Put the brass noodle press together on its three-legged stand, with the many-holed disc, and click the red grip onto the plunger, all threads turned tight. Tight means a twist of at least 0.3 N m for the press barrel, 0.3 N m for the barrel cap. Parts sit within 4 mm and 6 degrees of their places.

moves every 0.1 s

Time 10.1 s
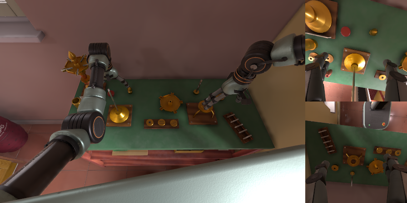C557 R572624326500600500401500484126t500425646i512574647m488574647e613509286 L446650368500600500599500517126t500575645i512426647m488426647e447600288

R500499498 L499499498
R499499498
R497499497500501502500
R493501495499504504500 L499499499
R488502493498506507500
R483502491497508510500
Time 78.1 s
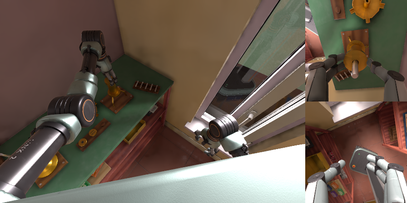C557 R559671295500600501555500417052t500465646i512533646m488534647e587619221 L441642376501600500432500573048t500533645i512467646m488468646e442588297

L500503498500553501500t500501500i500499500m500499500
L499503498500537500500t500502500i500498500m500498500
L499503498500513500500t500503500i500497500m500497500
L499501498500482500500t500504500i500496500m500496500
L499499499500457500500t500505500i500496500m500495500
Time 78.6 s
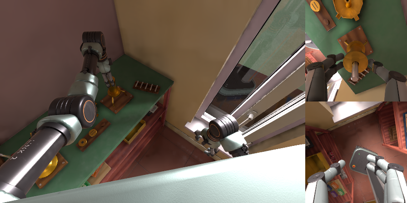C557 R560671295500600500555500417052t500465646i512533646m488534647e588619220 L441643376500600499458500591057t500538645i512463646m488463646e442589296

R500499498 L500498498500446500500
L500498498501444500500m500498500
L500498498500443500500
L499499498500443500500
L499499498500443500500
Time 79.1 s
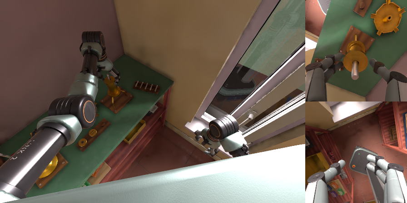C557 R560671295500600501555500417052t500465646i512533646m488534647e588619220 L440643376500600500400500510063t500541645i512461646m488461646e442589296

L499499498500442500500
L500499498500444500500
L500499498500443500500
L500499498500443500500
L500498498500443500500
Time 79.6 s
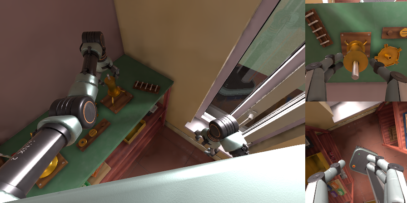C557 R560671295500600501555500417052t500465646i512533646m488534647e588619220 L441643375500600500442500419063t500541645i512461646m488461646e442590296

L500499498500443500500
L500499498500444500500
L500499498501442500500
L500498499501442500500
L500499499500443500500
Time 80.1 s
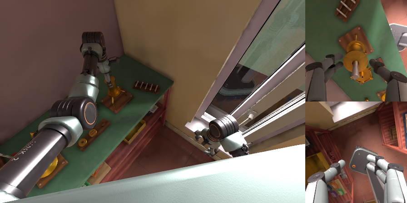C557 R560671295500600501555500417052t500465646i512533646m488534647e588619220 L441643375500600500541500409063t500541645i512461646m488461646e442590295

L500498499500443500500
L500499499500444500500
L500499499500444500500
L500498499500443500500
L499498499501443500500
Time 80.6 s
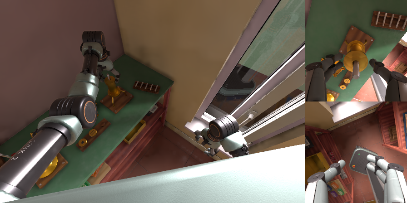C557 R560671295500600501555500417052t500465646i512533646m488534647e588619220 L441643376500600500599500489063t500541645i512461646m488461646e442589296

L499499499501444500500
L500500499500444500500
L500499499500443499500
L499498499500443499500
L498499498500443500500
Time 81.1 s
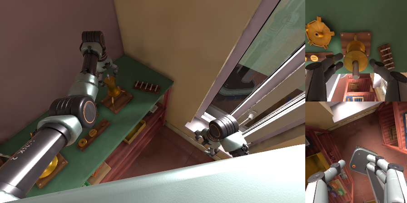C557 R560671295500600501555500417052t500465646i512533646m488534647e588619220 L441643376501600500560500580063t500541645i512461646m488461646e442589296

L499499499500447500500t500496500i500504500m500504500
L500499498500463500500t500495500i500505500m500505500
L499498499500483500500m500505500
L500499499500494500500t500495500i500505500m500505500
Lt500495500i500504500m500505500
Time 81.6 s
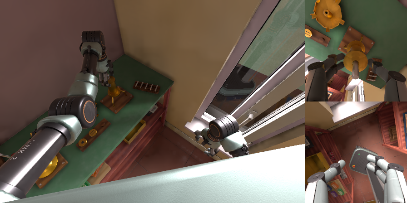C557 R560671295500600501555500417052t500465646i512533646m488534647e588619220 L441643376500600500518500598052t500535645i512466646m488466646e442589296

Lt500499500i500500501m500499500
Lt500489498i500509499m500509499
L500499498500504500500t500476494i500519496m500519496
L500499498500523500500t500467488i500527492m500527492
L500499498500544500500
L500499498500555500500t500466487i500527492m500527492
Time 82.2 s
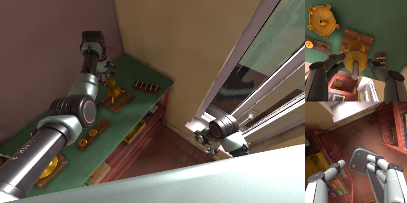C557 R560671295500600500555500417052t500465646i512533646m488534647e588619220 L441643376500600500549500587048t500533645i512468646m488467646e442589296

L500499498500556500500
L500499498501556500500
L499499498501556500500
L499499498500556500500
L499499498500556500500
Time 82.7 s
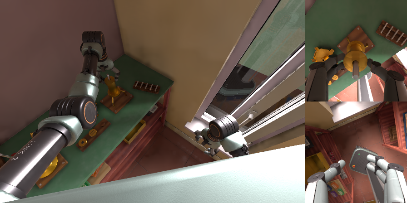C557 R560671295500600501555500417052t500465646i512533646m488534647e588619220 L441643376500600500600500503048t500533645i512468646m488467646e442590296

L499499498500557500500
L499499498500558500500
L499499498500557500500
L498499498500557500500
L498499498500556500500
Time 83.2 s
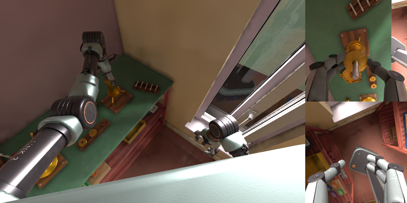C557 R560671295500600501555500417052t500465646i512533646m488534647e588619220 L441643375500600500552500415048t500533645i512468646m488467646e442590296

L498499498500557500500
L498499499500558500500
L498499499500558500500
L499499499500557500500
L499499499500556500500
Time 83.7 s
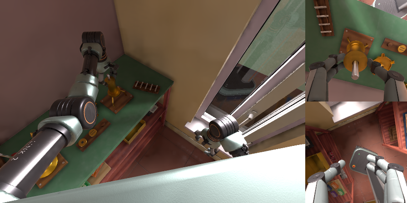C557 R560671295500600501555500417052t500465646i512533646m488534647e588619220 L441643375500600500461500408048t500533645i512468646m488467646e442590296

L499499499500556500500
L499499499500556500500
L499499499500558500500
L499499499500557500500
L499499499500557500500
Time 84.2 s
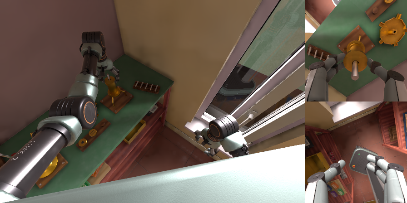C557 R560671295500600501555500417052t500465646i512533646m488534647e588619220 L440643375500600500400500497048t500533645i512468646m488467646e442590296

L500499499500557500500
L500499499500557500500
L500499499500556500500t500474492i500521495m500521495
L500499499500556500500t500491498i500507499m500507499
L500499499500553500500t500501500i500499500m500499500
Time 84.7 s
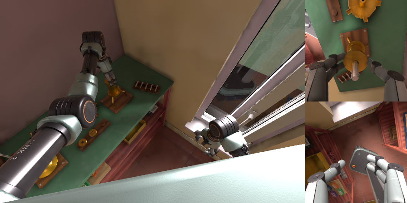C557 R560671295500600501555500417052t500465646i512533646m488534647e588619220 L441643376500600500447500585049t500533645i512467646m488467646e442589296

L500499499500535500500t500502500i500498500m500498500
L500499498501513500500t500503500i500497500m500497500
L499499498501482500500t500504500i500496500m500496500
L499500498500457500500t500505500i500495500m500495500
L499499498500446500500i500497500m500497500
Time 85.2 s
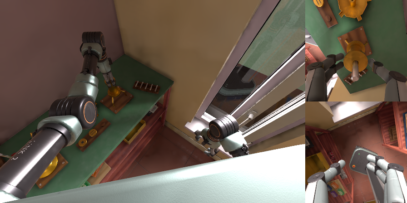C557 R560671295500600500555500417052t500465646i512533646m488534647e588619220 L441643376500600500448500586059t500538645i512462647m488462646e442590296

L499499498500443500500
L500499498500443499500
L500499498500443499500
L499499498500443500500
L499499498500443500500
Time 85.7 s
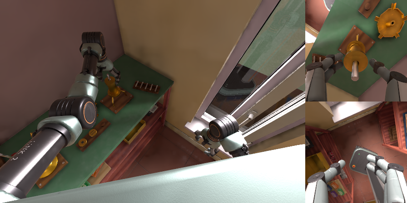C557 R560671295500600501555500417052t500465646i512533646m488534647e588619220 L440643375500600500400500498062t500540645i512461647m488461646e442590296

L500499498500444500500
L500499498500443500500
L500498499500444500500
L500498499500444500500
L500499498500444500500
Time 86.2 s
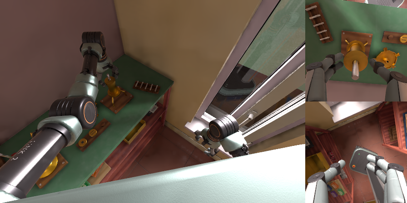C557 R560671295500600501555500417052t500465646i512533646m488534647e588619220 L441643375500600500451500413062t500540645i512461647m488461646e442590296

L500500498500447500500t500496500i500504500m500504500
L500499498500464500500t500495500i500505500m500505500
L500498499501482500500i500505500m500505500
Lt500495500i500505500m500505500
L499499498500499500500i500505500m500505500
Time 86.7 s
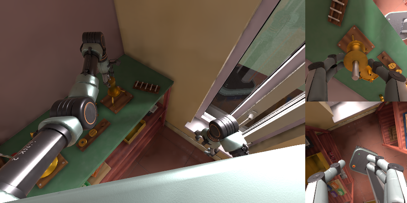C557 R560671295500600501555500417052t500465646i512533646m488534647e588619220 L441643375500600500505500400053t500536645i512465647m488465647e442590295

Lt500495500
Lt500483496i500514497m500513497
L499499498500503500500t500471491i500523494m500523494
L499499499500521500500t500467488i500526492m500526492
L499499499500540500500t500467487i500528492m500527492
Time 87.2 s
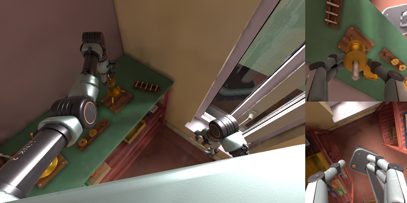C557 R560671295500600501555500417052t500465646i512533646m488534647e588619220 L441643375500600500493500400049t500533645i512467646m488467646e442590296

L499499499500550500500
L499499499500552500500t500467488
L499499499500552500500
L499499499500552500500
L500499499500551500500
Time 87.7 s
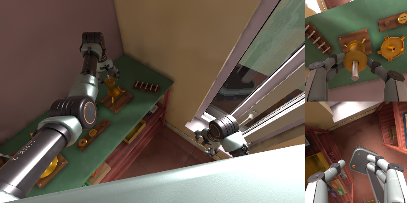C557 R560671295500600501555500417052t500465646i512533646m488534647e588619220 L440643376500600500411500455048t500533645i512467646m488467646e442590296

L500499499500552500500
L500499499500552500500
L500499499500553500500
L500499499500552500500
L500499499500549500500
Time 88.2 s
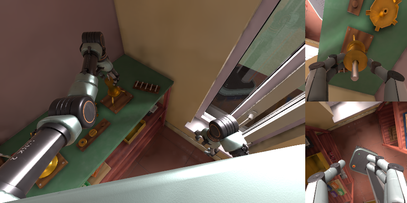C557 R560671295500600501555500417052t500465646i512533646m488534647e588619220 L441644376501600500411500545048t500533645i512467646m488468646e442589296

L499499498500541500500
L499499497500531501500
L496500495500518501500i500530491m500522494
L494499493
Lm500518495
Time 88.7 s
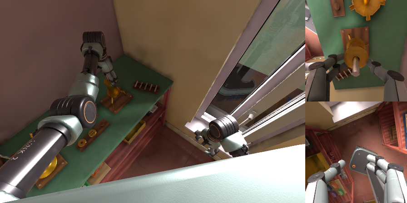C557 R559672294500600500555500417052t500465646i512533646m488534647e587619219 L441643376500600501432499573045t500532645i512466647m488473646e442589295

L493500493499503500500
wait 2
L493499493t500475492i500523494m500514496
Lt500491498i500508499m500505499
L493498493t500501500i500499500m500499500
L493496493t500502500i500498500m500498500
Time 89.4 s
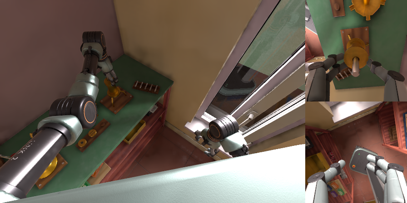C557 R559672294500600500555500417052t500465646i512533646m488534647e587619219 L441643376501600501433500574048t500534645i512465647m488472647e442589295

L493489494t500502500i500497500m500498500
L495480496t500499500i500499500m500501500
L498466498t500500499m500502499
L498457499499496500500t500499500i500502500m500497500
L485459498499481499500t500501501m500496500
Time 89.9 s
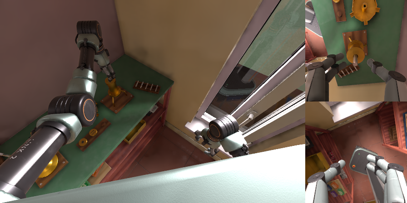C557 R560671295500600501555500417052t500465646i512533646m488534647e588619220 L440630376500600500432500573052t500535644i512463647m488469646e442587298

L470469496499465498500t500501501
L456489493498460497500m500498500
L447504491497462496500
L445516488497466496500
L449520487498471497500
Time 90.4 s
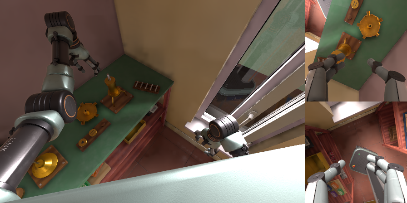C557 R560671295500600501555500417052t500465646i512533646m488534647e588619220 L418626373506600498402507517054t500536645i512465647m488466647e427586297

L449522483498472498500
L453521481498475499500
L453522478498475500500
L455522477498476500500
L454522474497477500500
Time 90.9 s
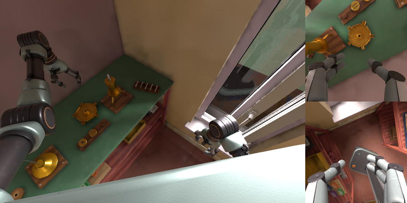C557 R560671295500600501555500417052t500465646i512533646m488534647e588619220 L395637364509600498404508473054t500536645i512465647m488466647e411591289

L455520472497478501500
L457518469498478502500
L459517467498477502500
L460515465498478502500
L461514463497478503500
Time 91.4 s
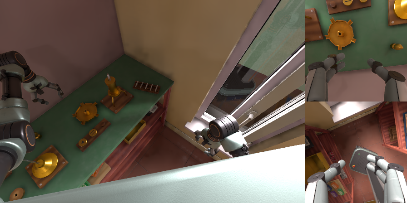C557 R560671295500600501555500417052t500465646i512533646m488534647e588619220 L369649347508600497426504433054t500536645i512465647m488466647e398597277

L462513460497478503500
L464511459498478504500
L464509456498477504500
L467506456497477504500
L469504454497476505500
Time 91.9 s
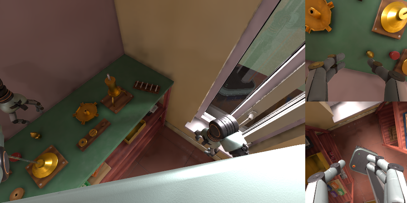C557 R560671295500600501555500417052t500465646i512533646m488534647e588619220 L349655325503600494460496408054t500536645i512465647m488466647e386600259

L471504453498474506500
L472503452498472506500
L474502451498471506500
L476505451499467507500
L477509452501464508500
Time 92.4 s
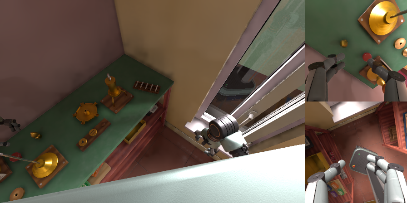C557 R560671295500600501555500417052t500465646i512533646m488534647e588619221 L334658300495599491513491401054t500536645i512465647m488466647e374596236

L478519457502460508500
L482528466504460507500
L489528480503469505500
L495521491502481503500
L500511498501491502500
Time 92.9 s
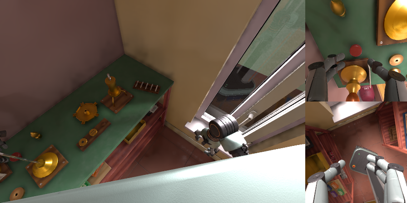C557 R560671295500600501555500417052t500465646i512533646m488534647e588619221 L325670286491599491566499425054t500536645i512465647m488466647e372594226

hold
hold
hold
hold
hold
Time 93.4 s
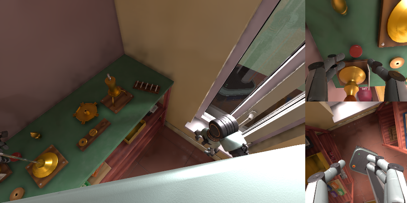C557 R560671295500600501555500417052t500465646i512533646m488534647e588619221 L325671285490599491568500427054t500536645i512465647m488466647e373595225

L501507499
L501516499t500496500i500504500m500504500
L501524500t500495500i500505500m500505500
L501527500500501500500t500495500i500505500m500505500
L502521500t500495500i500505500m500505500
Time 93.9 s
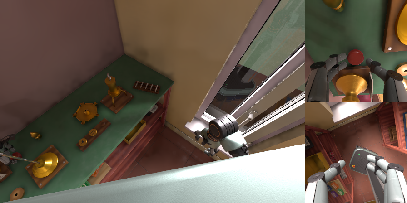C557 R560671295500600501555500417052t500465646i512533646m488534647e588619221 L325682285490599490568500427045t500531646i512469647m488470647e377600230

L501512500t500495500i500506500m500505500
L501504499t500495500i500506500m500505500
Lt500495500i500506500m500505500
Lt500499500i500501500m500505500
Lt500493498i500505498m500505499
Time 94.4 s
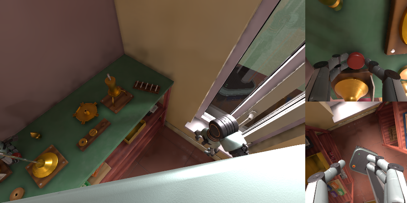C557 R560671295500600501555500417052t500465646i512533646m488534647e588619221 L325684285490599491568500426036t500528646i512474647m488475647e378602231

Lt500480493i500515495m500513496
Lt500469486i500524491m500522491
L501498499t500468485i500525491m500524491
L501491499t500468485i500526490m500525490
L501482500500501500500
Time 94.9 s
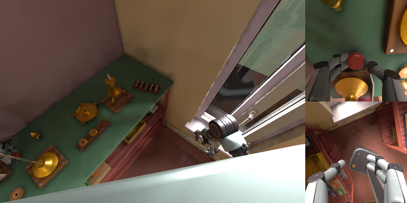C557 R560671295500600500555500417052t500465646i512533646m488534647e588619221 L325683285490599490568500426032t500525645i512475646m488476646e378601231

L502471505499506499500
L505461512498512498500
L508457522498516497500
L510458529498517496500
L512460535499517496500
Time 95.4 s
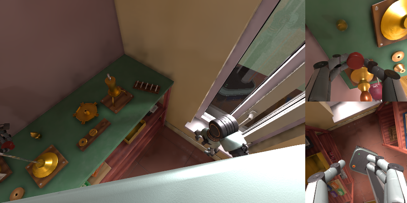C557 R560671295500600501555500417052t500465646i512533646m488534647e588619221 L328662296492599490547495412032t500525645i512476646m488476646e374597233

L512464539499516497500
L513468541499516497500
L515469544500516496500
L516472544501515497500
L517475544501515498500
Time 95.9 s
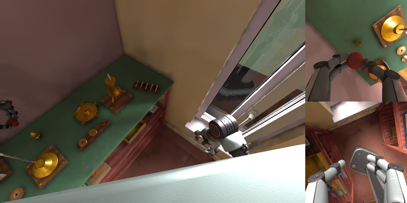C557 R560671295500600501555500417052t500465646i512533646m488534647e588619220 L336646319496600492520493402032t500525645i512476646m488476646e379596254

L520478545501515498500
L522480545502514497500
L525482543502514498500
L527483543503514498500
L530484542503515498500
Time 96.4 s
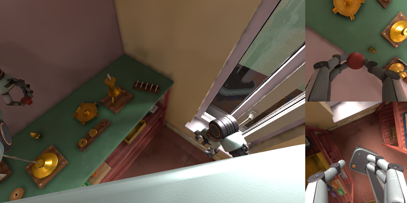C557 R560671295500600501555500417052t500465646i512533646m488534647e588619220 L348637343499600496493496400032t500525645i512476646m488476646e389589276

L532485540503515499500
L536486538503515499500
L538487536503514499500
L541487534503515499500
L541488530503515499500
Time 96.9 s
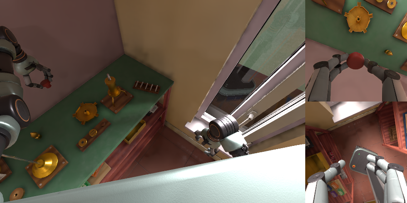C557 R560671295500600501555500417052t500465646i512533646m488534647e588619220 L366631361500600500468500405032t500525645i512476646m488476646e401581290

L544488528503516499500
L547487526503516500500
L548488521503515501500
L549488518503516501500
L550489514503517501500
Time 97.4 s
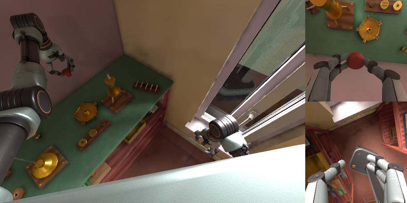C557 R560671295500600501555500417052t500465646i512533646m488534647e588619220 L393625376500600506439505421032t500525645i512476646m488476646e414580296

L552489511503517501500
L553490507502517501500
L552491503502518502500
L550492500502518503500
L550493497502518503500
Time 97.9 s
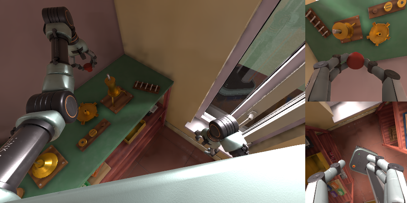C557 R560671295500600500555500417052t500465646i512533646m488534647e588619220 L418621379499600510418505442032t500525645i512476646m488476646e430585297

L546494494502517503500
L542496492502517503500
L533497492501517503500t500469486m500526489
L526498492501516503500
L515499494500512502500
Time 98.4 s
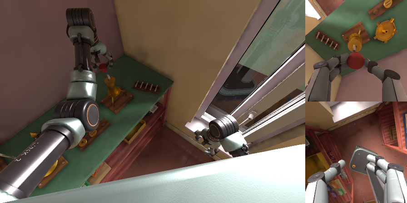C557 R560671295500600501555500417052t500465646i512533646m488534647e587619220 L440619375497599513404501473032t500525645i512476646m488476646e444592295

L507500496500508501500
hold
L500499499500501500500
L499499499
hold
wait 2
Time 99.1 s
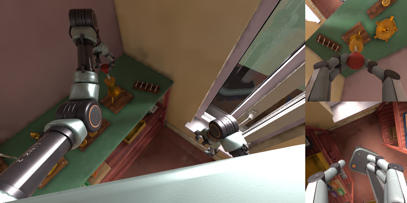C557 R560671295500600501555500417052t500465646i512533646m488534647e588619220 L441619375497599513403500478032t500525645i512476646m488476646e446592294

L498499498
hold
hold
hold
L500504499
L500509499
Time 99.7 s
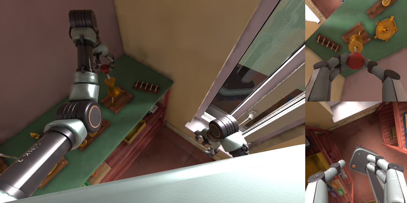C557 R560671295500600501555500417052t500465646i512533646m488534647e588619220 L440620375497599513403500478032t500525645i512476646m488476646e446592294

L500512499
L499511499
L499510499
L500508499
L500506499
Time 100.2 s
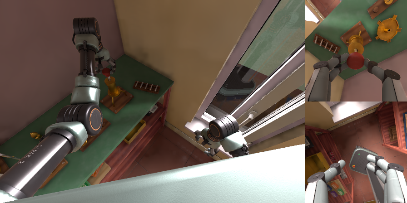C557 R560671295500600501555500417052t500465646i512533646m488534647e588619220 L441626375497599513403500478032t500525645i512476646m488476646e446594293

L499505498
L499503498
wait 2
L499502499
L499504499
L499507499
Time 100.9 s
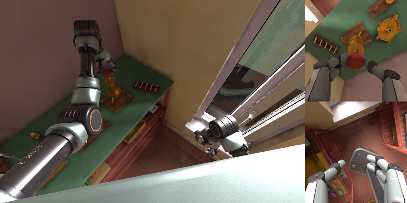C557 R560672295500600501555500417052t500465646i512533646m488534647e587619220 L440628375497599513403500478032t500525645i512476646m488476646e445595292

L499509499
L499511499
L499513499
Lm500525491
L498513500499500500500
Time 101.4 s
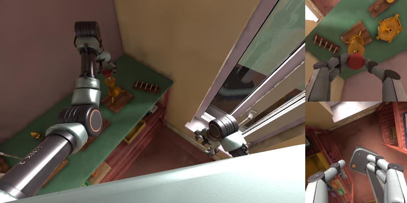C557 R559672296500600501555501417052t500465646i512533646m488534647e587619222 L440628377497599515403500477032t500525645i512476646m488476646e445596293

hold
hold
L499508499t500476490i500519494m500519494
L499503499t500491498i500507499m500507499
L499500500t500501500i500499500m500499500
L499497499
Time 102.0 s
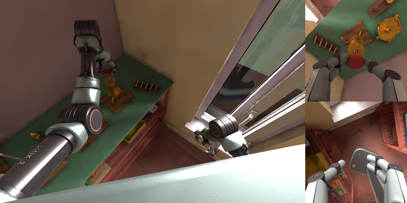C557 R559672295500600500555500417052t500465646i512533646m488534647e587619221 L440628376497599514403500477034t500526645i512475646m488475646e446595292

L499489498t500501500i500499500m500499500
L496481498t500502500i500498500m500498500
L482475498t500508500i500492500m500492500
L465476498t500517500i500483500m500484500
L452483499t500519500i500480500m500481500
